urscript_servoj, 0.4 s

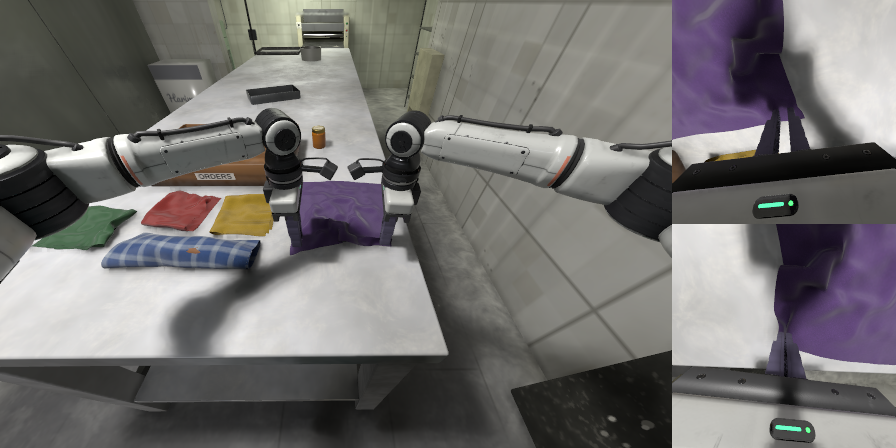R joints 91 26 -93 83 92 -87 -28, 516 -121 13, 0 0 -100, 100 -10 0, 2. L joints 90 23 -91 82 91 -89 -29, 514 95 18, 0 0 -100, -100 -3 0, 15. Torso joints 396. Base. Head 0 45. Camera 150 0 428, 71 0 -70, 0 -100 0
servoj([1.5920, 0.4576, -1.6307, 1.4505, 1.5982, -1.5269, -0.4822]) # right
rq_move(251) # right
servoj([1.5779, 0.3933, -1.5955, 1.4234, 1.5846, -1.5523, -0.5065]) # left
rq_move(226) # left
set_torso([0.396])
set_base([0.000, 0.000, 0.0000])
set_head([-0.0010, 0.7835])

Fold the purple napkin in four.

servoj([1.5850, 0.4566, -1.6355, 1.4451, 1.5930, -1.5203, -0.4850]) # right
rq_move(255) # right
servoj([1.5781, 0.3914, -1.5949, 1.4180, 1.5849, -1.5532, -0.5098]) # left
rq_move(171) # left
set_head([-0.0034, 0.7833])
